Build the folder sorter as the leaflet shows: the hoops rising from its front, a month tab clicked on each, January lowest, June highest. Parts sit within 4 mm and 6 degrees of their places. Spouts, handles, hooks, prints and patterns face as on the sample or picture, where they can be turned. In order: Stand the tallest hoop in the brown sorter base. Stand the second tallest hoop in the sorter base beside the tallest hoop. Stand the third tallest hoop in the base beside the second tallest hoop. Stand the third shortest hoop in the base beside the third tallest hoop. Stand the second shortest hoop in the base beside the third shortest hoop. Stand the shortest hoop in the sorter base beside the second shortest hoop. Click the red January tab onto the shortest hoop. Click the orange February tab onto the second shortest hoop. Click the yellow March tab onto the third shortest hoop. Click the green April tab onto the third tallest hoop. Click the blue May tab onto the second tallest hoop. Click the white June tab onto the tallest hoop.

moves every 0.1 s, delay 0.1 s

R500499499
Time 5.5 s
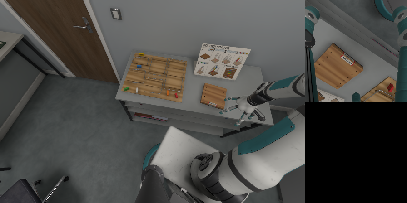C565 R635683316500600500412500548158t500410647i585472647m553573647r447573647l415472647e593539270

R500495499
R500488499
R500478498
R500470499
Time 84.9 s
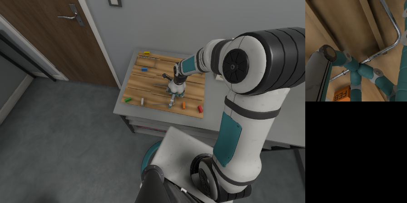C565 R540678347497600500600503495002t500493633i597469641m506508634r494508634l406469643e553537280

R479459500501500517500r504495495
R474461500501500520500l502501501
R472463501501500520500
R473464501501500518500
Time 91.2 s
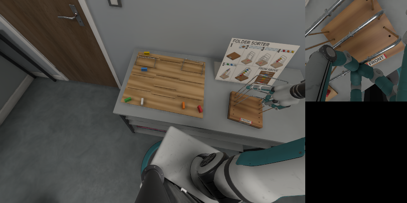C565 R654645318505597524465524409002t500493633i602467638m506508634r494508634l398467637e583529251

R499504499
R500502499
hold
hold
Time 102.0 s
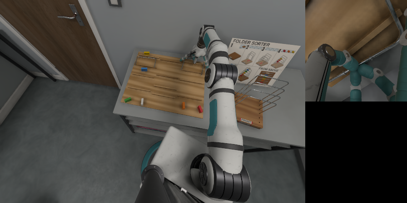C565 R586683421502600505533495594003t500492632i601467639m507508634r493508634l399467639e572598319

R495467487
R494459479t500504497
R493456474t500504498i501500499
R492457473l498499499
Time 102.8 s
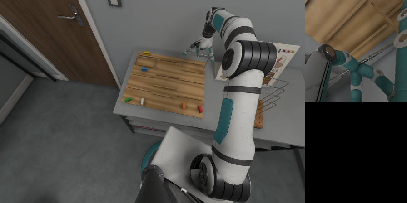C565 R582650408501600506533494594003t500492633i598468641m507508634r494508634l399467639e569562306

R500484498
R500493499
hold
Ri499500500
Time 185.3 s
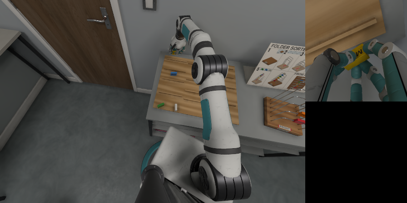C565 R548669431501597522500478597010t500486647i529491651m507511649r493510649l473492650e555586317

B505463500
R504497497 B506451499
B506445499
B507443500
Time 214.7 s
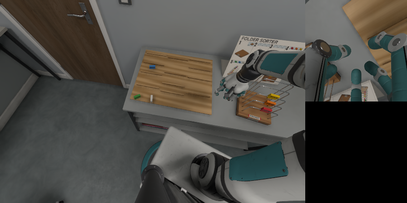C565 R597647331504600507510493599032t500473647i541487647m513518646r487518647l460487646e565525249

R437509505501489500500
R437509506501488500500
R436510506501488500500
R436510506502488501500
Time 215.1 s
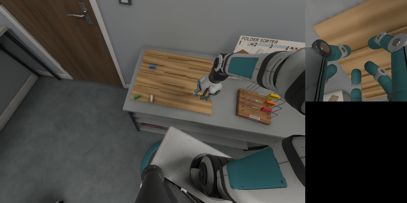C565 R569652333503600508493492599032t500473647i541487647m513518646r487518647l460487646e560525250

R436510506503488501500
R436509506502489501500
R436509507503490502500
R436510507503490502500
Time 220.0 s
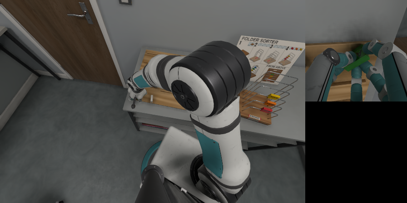C565 R479680343488597523458475587010t500487646i529491650m507511649r493511649l473492650e527542276

R501496500
R501492500
R500482499
R500475499
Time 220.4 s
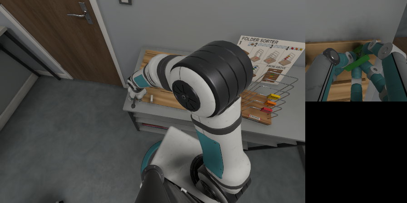C565 R479678343489597522458475587010t500487646i529491650m507511649r493511649l473492650e529540274

R500476499
R501483499
R501491500
R501497500
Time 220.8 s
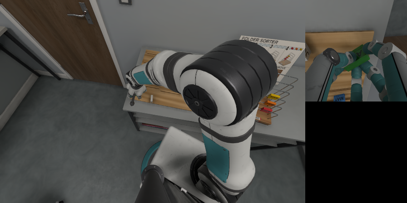C565 R479669343488597523457475587010t500487646i529491650m507511649r493511649l473492650e532537271

hold
R500499499
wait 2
R507498499500501499500
R516496498
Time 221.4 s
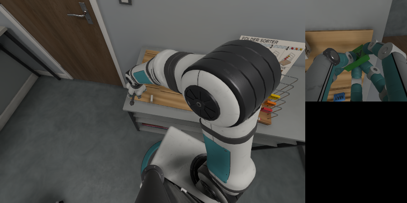C565 R479669343489597523458475587010t500487646i529491650m507511649r493511649l473492650e532537271

R530492497499502499500
R542490496497503498500
R553488495497504497500
R560487495497505497500
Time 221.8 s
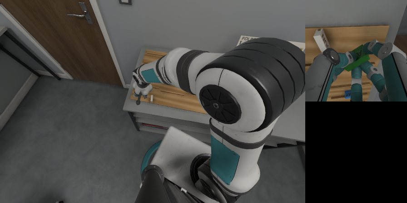C565 R494666342492598520460478589010t500487646i529491650m507511649r493511649l473492650e540533266

R563486495497506497500
R563486495497507497500
R562485494497509498500
R563486494497509499500
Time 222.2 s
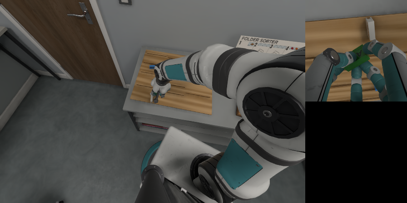C565 R521660340497599517468483593010t500487646i529491650m507511649r493511649l473492650e551528259

R564486494498509499500
R563486495498510499500
R563486495498511499500
R564486494499512499500
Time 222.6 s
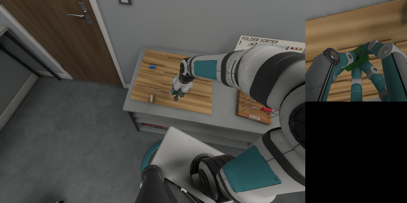C565 R548654337499599514482486597010t500487646i529491650m507511649r493511649l473492650e559526251

R564486494500512499500
R563486494500512500500
R564486495500511500500
R564486495500511499500
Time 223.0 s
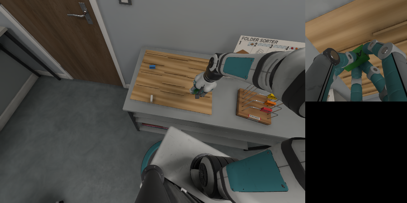C565 R575648335500599513500487599010t500487646i529491650m507511649r493511649l473492650e563525247

R564486495500511499500
R564485495500511500500
R564486495501510500500
R564486495501509499500
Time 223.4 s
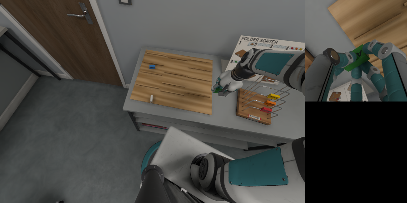C565 R603643333502599513515487598010t500487646i529491650m507511649r493511649l473492650e567525247

R564486494501508499500
R565486494501507499500
R564486494502506499500
R564486494502506499500
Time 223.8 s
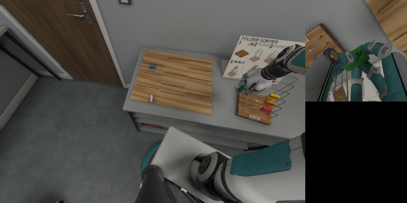C565 R631637331503599515526485595010t500487646i529491650m507511649r493511649l473492650e574527251

R564486494502505498500
R562487495502504498500
R556491497503503498500
R548495500502502497500
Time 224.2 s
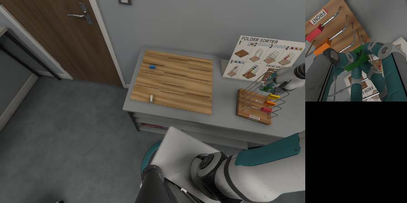C565 R658631329506598517532482593010t500487646i529491650m507511649r493511649l473492650e586531256

R535500505
R522505508501501498500
R511506508
R504504505
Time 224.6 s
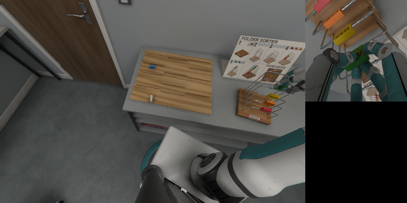C565 R671633331508598519534479592010t500487646i529491650m507511649r493511649l473492650e592535260

R501502502
hold
R499499500
hold
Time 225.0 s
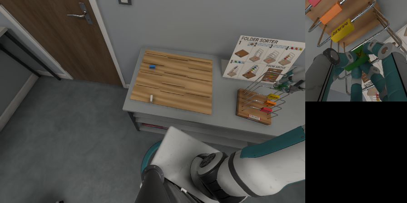C565 R672634333509598519534479592010t500487646i529491650m507511649r493511649l473492650e593535261

hold
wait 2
R499499498
hold
R499499499
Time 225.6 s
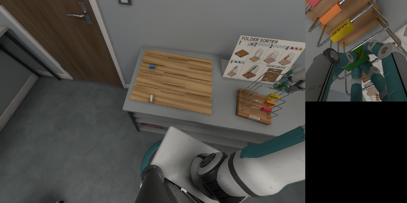C565 R672633333509598519534479592010t500487646i529491650m507511649r493511649l473492650e593535261

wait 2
R499501499
R499502500
R499504500
R499505501
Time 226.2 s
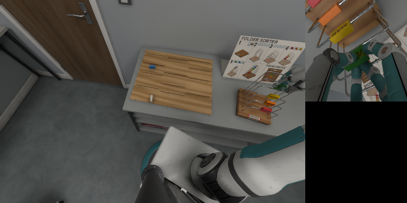C565 R672634333509598519534479592010t500487646i529491650m507511649r493511649l473492650e593535261

R499505500
R500504499
R500504499
R500505499
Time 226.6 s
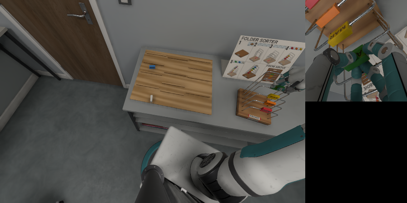C565 R672637333509598519533479592010t500487646i529491650m507511649r493511649l473492650e594536262

R500504499
R499502499
R499501499
hold
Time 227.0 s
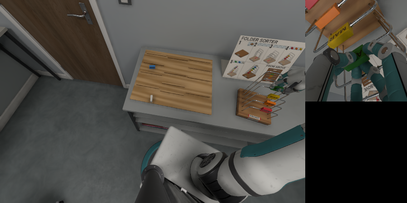C565 R672638333509598519533479592010t500487646i528492650m507511649r493511649l473492650e594536262

hold
R500500500
hold
R499500499
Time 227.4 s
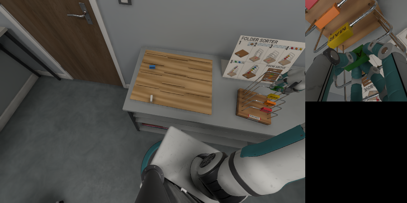C565 R672638334509598519534479592010t500487646i528492650m507511649r493511649l473492650e594536262

R499499498
R498499496
R498500495
R498500495
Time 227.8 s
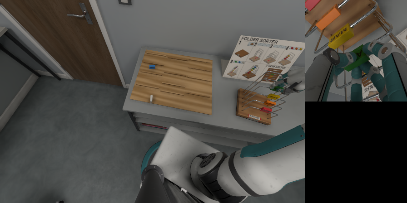C565 R671638332509598519533479592010t500487646i528492650m507511649r493511649l473492650e594536262

R498500496
hold
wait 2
Rt500490498i510497500m505506500r495506500l490497500
Ri508497499l492497499
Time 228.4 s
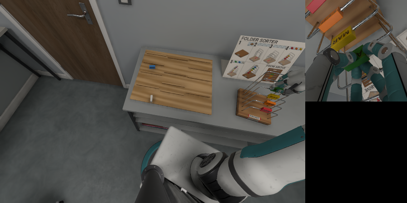C565 R671638332509598519534479592010t500487646i529492650m507511649r493511649l473492650e593535261

Rt500490498m505506500r495506500
Rt500488500i509497499m504506500r496506500l491497499
R500498499t500494502i506498499m502503499r498503499l493497499
Rt500497503i504498498m501501499r499501499l495498498
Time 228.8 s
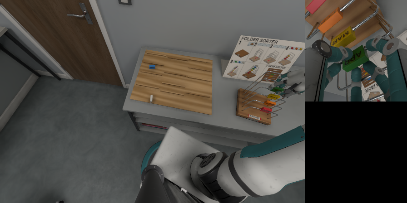C565 R671639332509598519533479592030t500474644i538489649m512518649r488518649l463489649e593535261

Rt500501502m500500499r500500499
Ri501499498m500500499r500500499
Rl499499499
hold
hold
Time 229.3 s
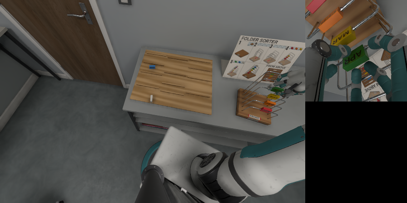C565 R671638332509598519533479592031t500473647i541487647m513518647r487518647l460487647e593535261

R500498499
R500496499
R499493499
R498489499
R494486500500499501500
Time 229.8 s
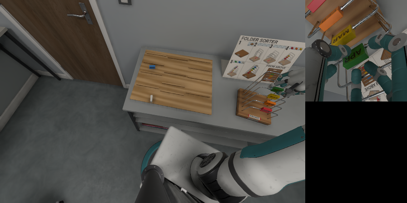C565 R671636332509598519533479592031t500473647i541487647m513518647r487518647l459487647e592535260

R487485503
R474488508499498501500
R461493514498497502500
R451499520497496502500
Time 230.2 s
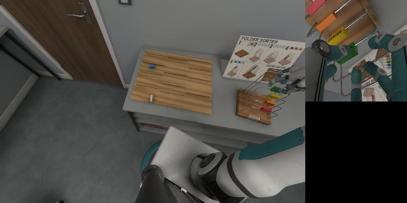C565 R663631334507598518532480593031t500473647i541487647m513518647r487518647l459487647e587532259

R445504524497495502500
R442505525497495502500
R442506525497495502500
R442506525497494502500
